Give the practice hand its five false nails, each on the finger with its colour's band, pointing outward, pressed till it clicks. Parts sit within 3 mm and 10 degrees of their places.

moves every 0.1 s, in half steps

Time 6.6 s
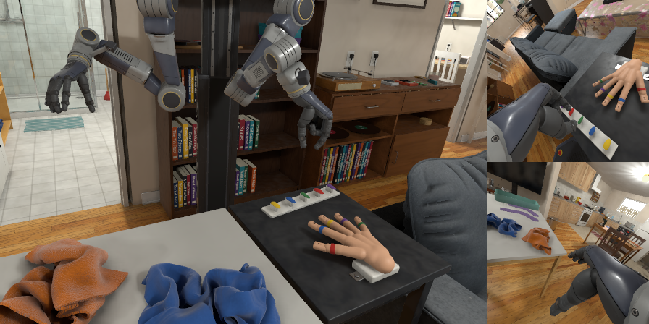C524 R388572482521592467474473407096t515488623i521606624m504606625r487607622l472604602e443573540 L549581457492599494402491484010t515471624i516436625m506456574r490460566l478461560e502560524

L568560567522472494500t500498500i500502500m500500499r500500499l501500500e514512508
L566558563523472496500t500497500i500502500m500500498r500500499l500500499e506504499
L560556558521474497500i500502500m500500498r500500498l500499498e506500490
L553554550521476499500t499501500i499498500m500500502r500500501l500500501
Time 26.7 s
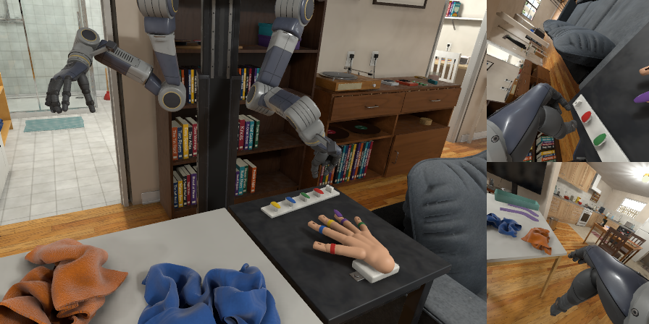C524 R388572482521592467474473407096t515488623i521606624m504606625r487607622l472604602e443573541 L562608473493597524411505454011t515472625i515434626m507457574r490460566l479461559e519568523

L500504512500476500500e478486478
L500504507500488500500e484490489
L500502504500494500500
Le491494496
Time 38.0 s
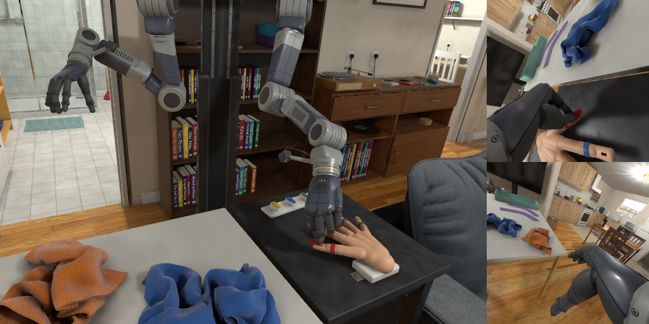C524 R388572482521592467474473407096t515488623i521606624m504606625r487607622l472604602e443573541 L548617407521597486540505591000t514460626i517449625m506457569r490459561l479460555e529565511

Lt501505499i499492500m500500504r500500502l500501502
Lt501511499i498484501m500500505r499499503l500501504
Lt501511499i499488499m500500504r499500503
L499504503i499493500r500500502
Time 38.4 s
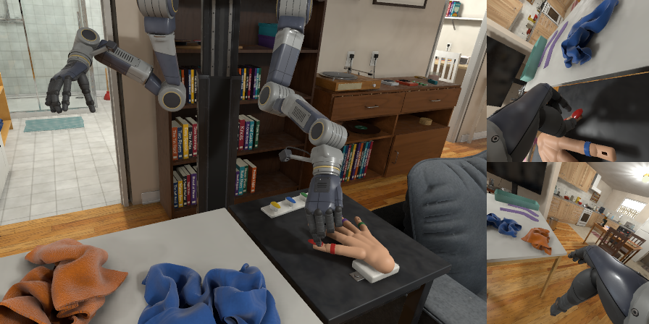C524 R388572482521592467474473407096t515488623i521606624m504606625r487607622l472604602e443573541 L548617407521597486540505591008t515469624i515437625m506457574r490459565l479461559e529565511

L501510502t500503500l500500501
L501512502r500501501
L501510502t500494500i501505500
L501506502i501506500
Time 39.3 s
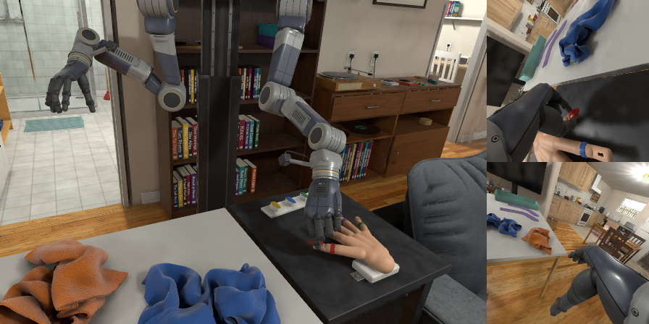C524 R388572482521592467474473407096t515488623i521606624m504606625r487607622l472604602e443573541 L548620407521597486540505591005t515468624i515440626m506456572r490460564l479461558e529565511

L501498502m500500497r500499498
L499494503
L499494503m500500498r500499498l500499499
L501494502
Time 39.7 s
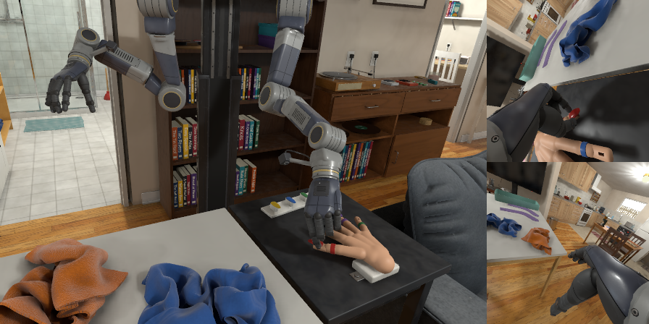C524 R388572482521592467474473407096t515488623i521606624m504606625r487607622l472604602e443573541 L548619407521597486540505591005t515468624i515440626m506456570r490459562l479461556e529565511

hold
Lm500500499l500500499
hold
hold
L500492504500494500500t500498500i500501500
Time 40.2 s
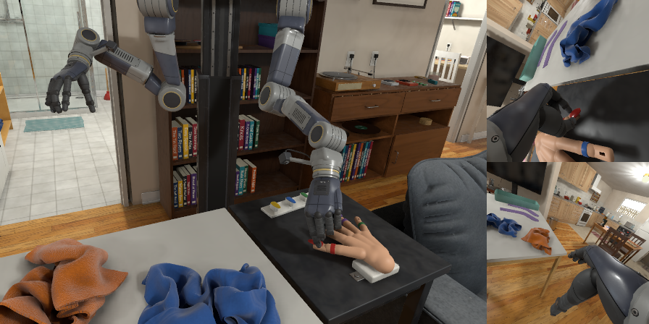C524 R388572482521592467474473407096t515488623i521606624m504606625r487607622l472604602e443573541 L548619407521597486540505591002t515466624i516441625m506456569r490459561l478460555e529565511

L501482509500486500500t500501500i500499500
L499476522500470500500t500503500i500497500m500500501l500500501
L500472535500454500500i500496500m500500502r500500502l500500502e468510535
L500474551500438500500i499497500m500501503r500501503l500500503
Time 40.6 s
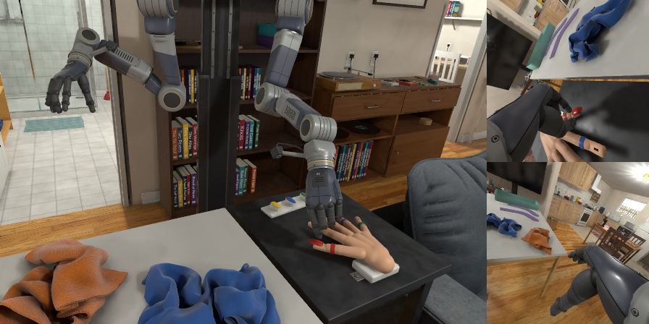C524 R388572482521592467474473407096t515488623i521606624m504606625r487607622l472604602e443573541 L548614411523597491519505598004t515468624i516440625m506456570r490459561l478460556e525567516

L501476560500424500500t500501501m500501503r500501503
L503480568502416499500m500500502r500500502
L505484571502412499500i500499500m500500502r500500502l501500501
L505486571500410500500r500500502
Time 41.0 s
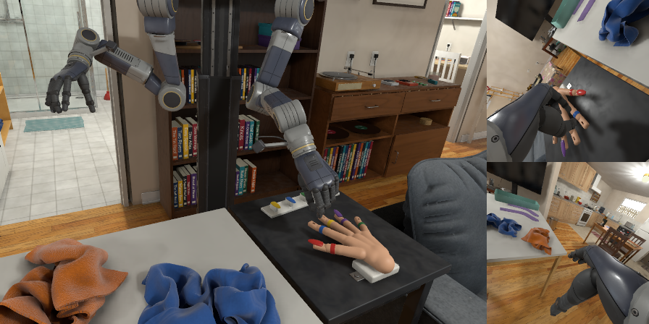C524 R388572482521592467474473407096t515488623i521606624m504606625r487607622l472604602e443573541 L548610424525597504468505595006t515469625i515438625m507457572r490460564l478460558e518568525

L503488572499410498500
L504490574502412499500m500499501l500501501
L505494576503412501500e464480479
L504496574503412501500
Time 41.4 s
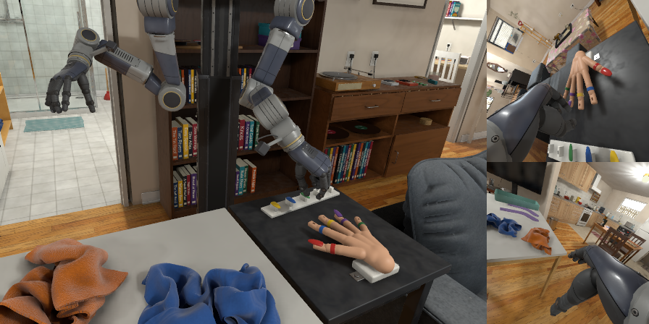C524 R388572482521592467474473407096t515488623i521606624m504606625r487607622l472604602e443573541 L549608442516597518412505547007t515469625i515437625m507456574r490460566l479461559e512566524

L503498572503412501500
L505498567503414501500
L505500560503418501500
L506502553503428501500
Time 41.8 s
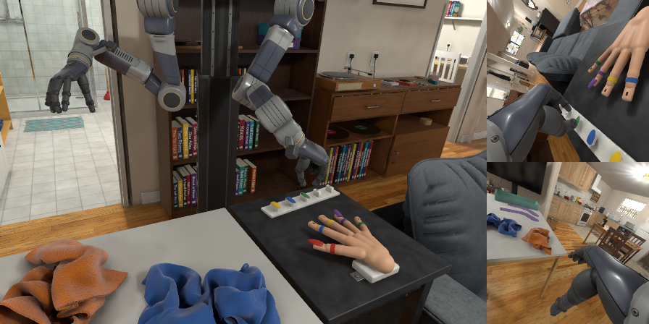C524 R388572482521592467474473407096t515488623i521606624m504606625r487607622l472604602e443573541 L550607457501597524401505484007t515469625i515437625m507456574r490460566l478461559e508561518

L503504545503440501500e490480471
L502504534501454502500e484478477
L502504527501468502500e483480482
L502504520500480500500e486486488
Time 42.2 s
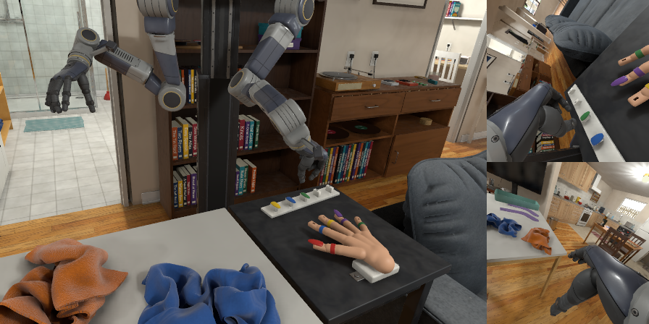C524 R388572482521592467474473407096t515488623i521606624m504606625r487607622l472604602e443573541 L550608464492597524413505450007t515469625i515437625m507456574r490460566l478461559e505557513

L500504512500490500500e489490493
L501502506e492492495
Le492492495
L501500502500500500500
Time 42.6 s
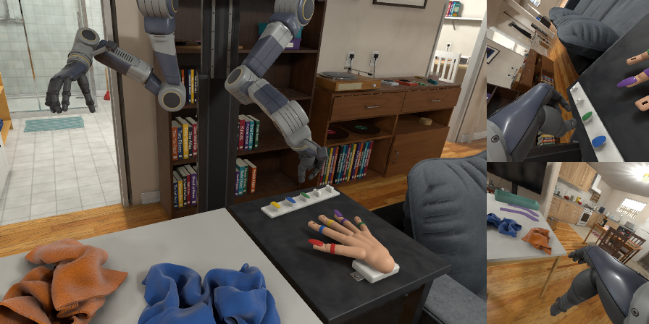C524 R388572482521592467474473407096t515488623i521606624m504606625r487607622l472604602e443573541 L550609466491597523416505446007t515469625i515437625m507456574r490460566l478461559e503555512

hold
hold
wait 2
L502514503
L501528502
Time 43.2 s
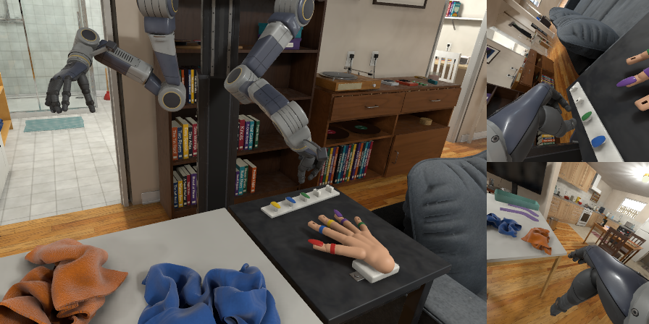C524 R388572482521592467474473407096t515488623i521606624m504606625r487607622l472604602e443573541 L550610466491597524416505446007t515469625i515437625m507456574r490460566l478461559e503555512

L501538502
L501540502
L501536502
L501530502t500495500i500503501
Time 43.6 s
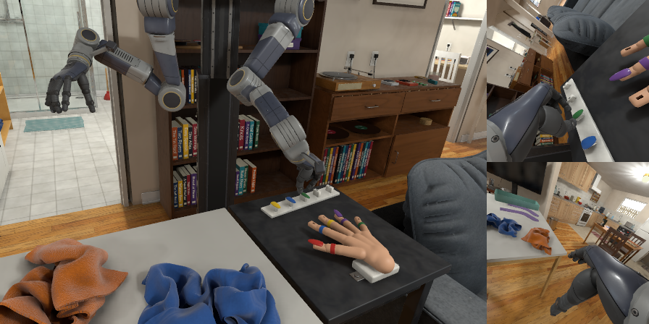C524 R388572482521592467474473407096t515488623i521606624m504606625r487607622l472604602e443573541 L550618466491597524416506446007t515469625i515437625m507456574r490460566l478461559e505557512

L501520502t500494500
L501510502t500494500i501505500
Lt500499500i501507500
Lt500497499i500504499
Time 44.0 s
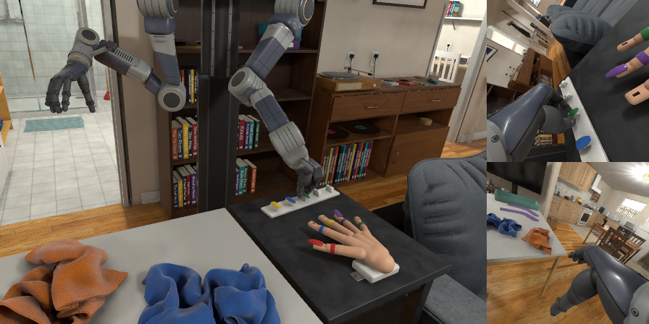C524 R388572482521592467474473407096t515488623i521606624m504606625r487607622l472604602e443573541 L550622466491597524416505446001t515465625i516440626m507456574r490460566l478461559e506557512

Lt501494498i501506498m500500498r500500498l501499498
Lt501493498m500500497r500500497
L501496502t501494498m500500497r500500497l501500497
L502492503m500500497r500500497l500500498
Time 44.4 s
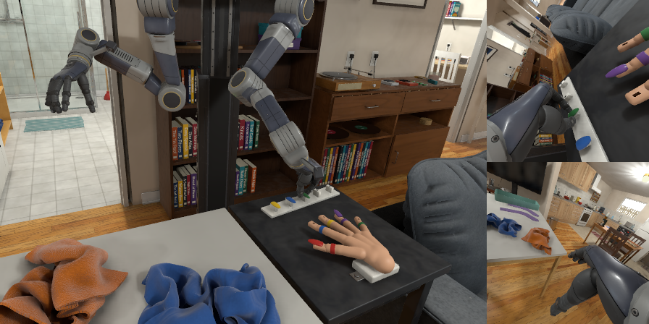C524 R388572482521592467474473407096t515488623i521606624m504606625r487607622l472604602e443573541 L550621466491597524416505446001t515465625i516441626m507456572r490460563l479460557e506557512

L501488502
L501488502
L501488502m500500498r500499499l500500499
L501488502
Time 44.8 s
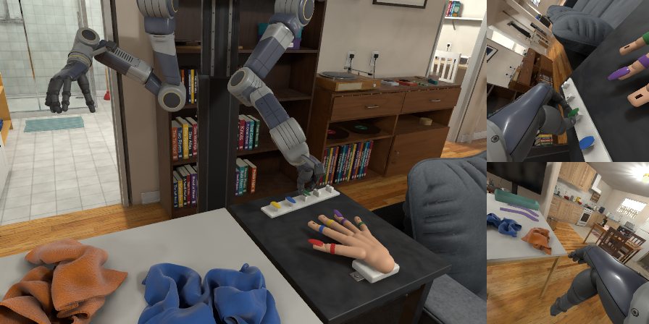C524 R388572482521592467474473407096t515488623i521606624m504606625r487607622l472604602e443573541 L550619466491597524416505446001t515464625i516441626m507456569r490460561l479460556e505557512

hold
hold
hold
L501496502500506500500
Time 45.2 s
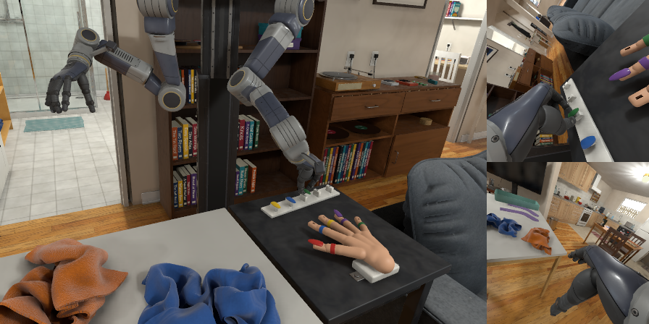C524 R388572482521592467474473407096t515488623i521606624m504606625r487607622l472604602e443573541 L550618466491597524416505446001t515464625i516441626m507456568r490459561l479460555e505557512

L503490501500514500500
L503482498500530500500
L506478494500548500500e493518544
L513478487500566500500e500526558
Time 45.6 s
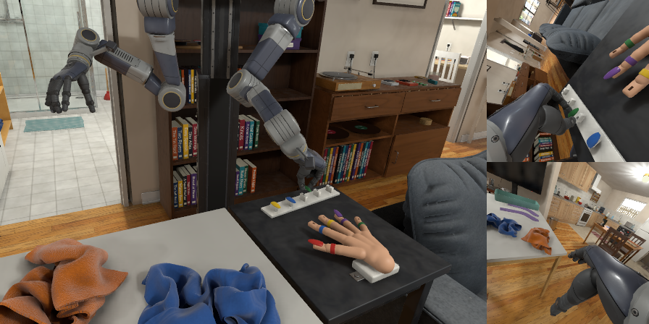C524 R388572482521592467474473407096t515488623i521606624m504606625r487607622l472604602e443573541 L551615465497597525406505467001t515464624i516441626m507456568r490459561l479460555e504559518

L518478483500578500500
L521480481500586500500
L524484479500590500500
L526486478498590501500
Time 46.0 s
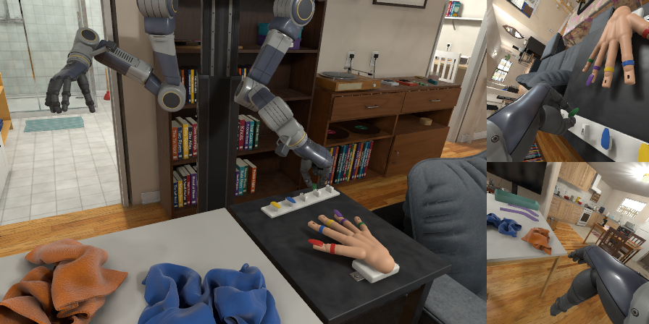C524 R388572482521592467474473407096t515488623i521606624m504606625r487607622l472604602e443573541 L556611460512597522405505529001t515464624i516441626m507456568r490459561l479460555e512568534

L528488476498590501500
L528490476500592500500
L528492476500592500500
L528494476498588501500
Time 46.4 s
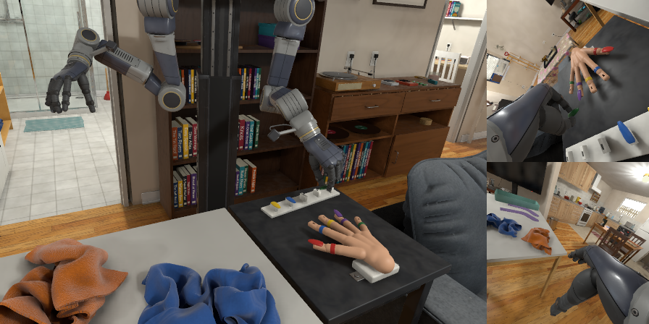C524 R388572482521592467474473407096t515488623i521606624m504606625r487607622l472604602e443573541 L562608454524597509446505584001t515464624i516441626m507456568r490459561l479460555e534574548

L527496479499584503500
L525496483499570503500e523498512
L521498488498554501500e478500490
L515500491500548500500e436500466
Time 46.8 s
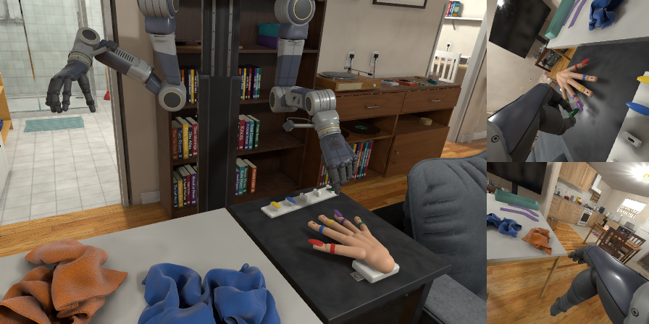C524 R388572482521592467474473407096t515488623i521606624m504606625r487607622l472604602e443573541 L567607449525597496497505600001t515464624i516441626m507456568r490459561l479460555e539574551

L515502491500546500500e427496443
L519500484498550501500e441490421
L520498483498558501500e462484401
L523498484500562500500e488478393
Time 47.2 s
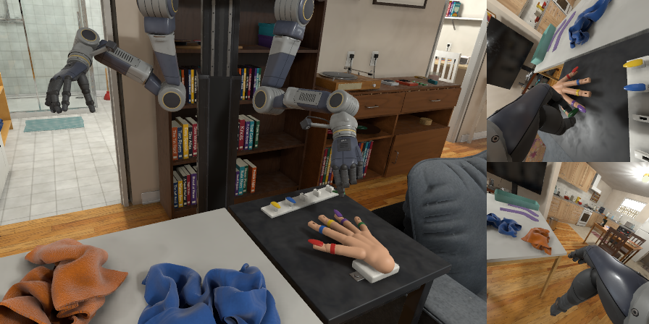C524 R388572482521592467474473407096t515488623i521606624m504606625r487607622l472604602e443573541 L570608445520597487534506594001t515464624i516441626m507456568r490459561l479460555e526572535

L525500483499570498500e516472386
L528500481497576499500e543466384
L530498480498580501500t502495499i500505498e566460391
L530500480500582500500e583454404
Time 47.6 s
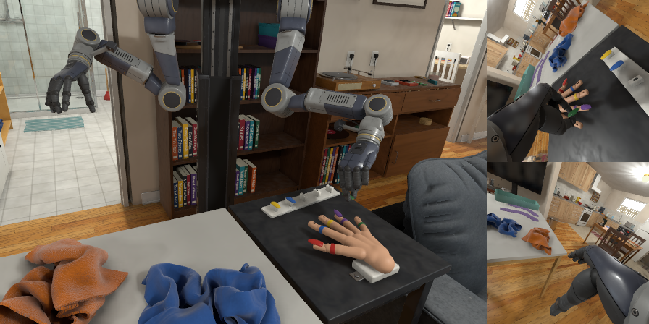C524 R388572482521592467474473407096t515488623i521606624m504606625r487607622l472604602e443573541 L574608441511597478574507567001t515464625i516441626m507456568r490459561l479460555e534565510

L528502484500576500500e586452426
L523502488500566500500
L517502493500552500500
L510504494500540500500
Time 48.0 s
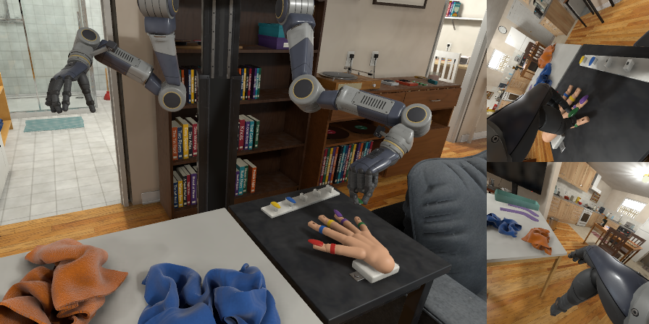C524 R388572482521592467474473407096t515488623i521606624m504606625r487607622l472604602e443573541 L579608436498597475598507518001t516465625i516441626m507456568r490459561l479460555e551555497

L507504496500526500500
L505502497500514500500
L502502499
hold
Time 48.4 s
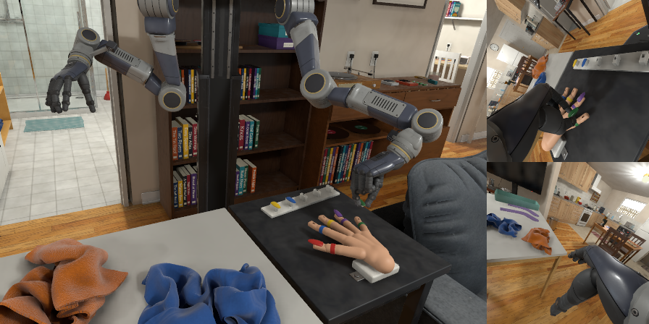C524 R388572482521592467474473407096t515488623i521606624m504606625r487607622l472604602e443573541 L580609435493597476600507501001t516465625i516441626m507456568r490459561l479460555e556552495

Lt500494499
hold
hold
hold
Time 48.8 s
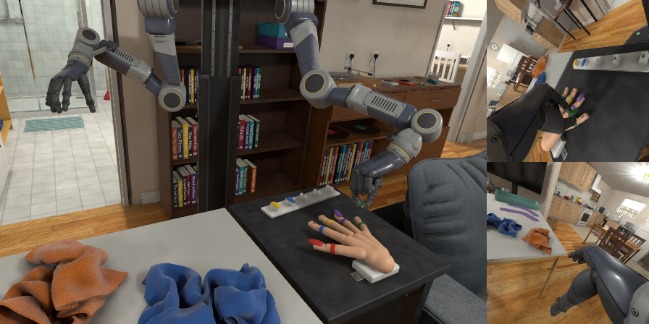C524 R388572482521592467474473407096t515488623i521606624m504606625r487607622l472604602e443573541 L580609435494597476600507501001t516465625i516441626m507456568r490459561l479460555e556552495

hold
L498508501498504497500
L497518502498508492500
L497524502499508491500
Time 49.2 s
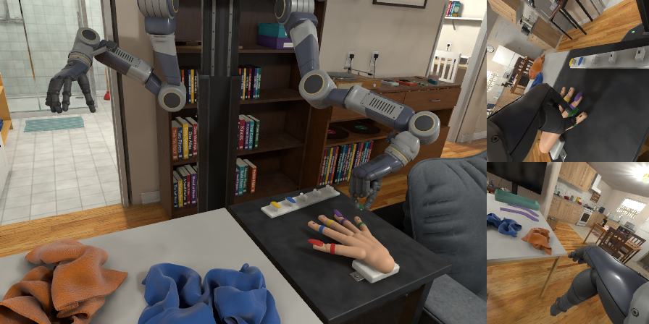C524 R388572482521592467474473407096t515488623i521606624m504606625r487607622l472604602e443573541 L580612435496597475600503497001t516465625i516441626m507456568r490459561l479460555e556552495

L498524501499508491500t499495498
L498520501499506494500
L499516503
L499512503
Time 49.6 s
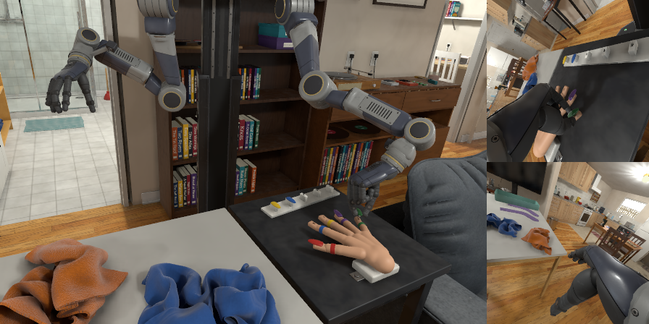C524 R388572482521592467474473407096t515488623i521606624m504606625r487607622l472604602e443573541 L580616435499597475600500494001t515465625i516441626m507456568r490459561l479460555e556553496

L501508502
L500504500
L500504500
L499504503
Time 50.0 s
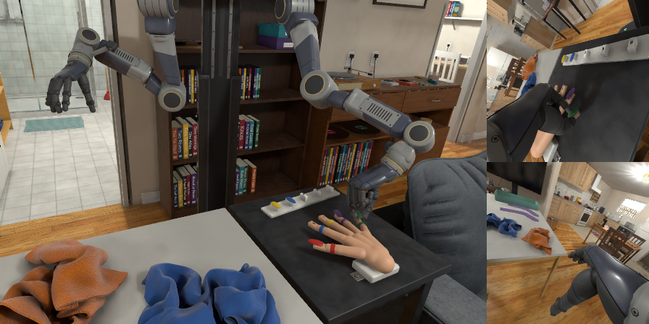C524 R388572482521592467474473407096t515488623i521606624m504606625r487607622l472604602e443573541 L580618435499597475600500494001t515465625i516441626m507456568r490459561l479460555e557553496

L499504503
hold
L501502502
hold
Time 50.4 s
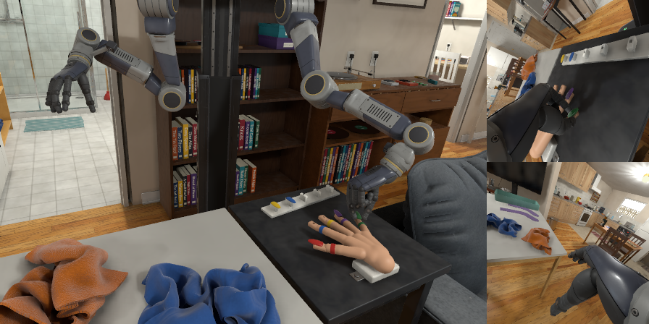C524 R388572482521592467474473407096t515488623i521606624m504606625r487607622l472604602e443573541 L580619435499597475600500494001t515464625i516441626m507456568r490459561l479460555e557553496

hold
hold
Lt500497499i500503499
Lt500501500i500501500
L498500501t500502500i500499500
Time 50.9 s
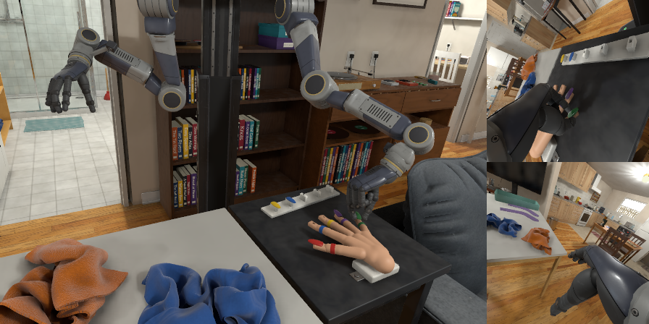C524 R388572482521592467474473407096t515488623i521606624m504606625r487607622l472604602e443573541 L580619435499597475600500494002t515465625i515440626m507456568r490459561l479460555e557553496

Lt500503500i500497500
hold
Lt500502500
Lm500500502r500500502l500500502
Lr500501503l500501502
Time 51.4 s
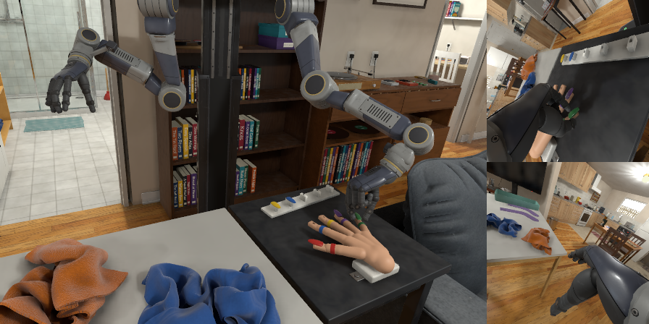C524 R388572482521592467474473407096t515488623i521606624m504606625r487607622l472604602e443573541 L580619435499597475600500494006t515468625i516438626m507456569r490459562l478460556e557553496

Li500501500m500500502r500501503l501501503
Lm500500502r500500502l500500502
Lr500500502l500500502
Lm499500502
L501496502498498501500m499500502
L499490503500496504500
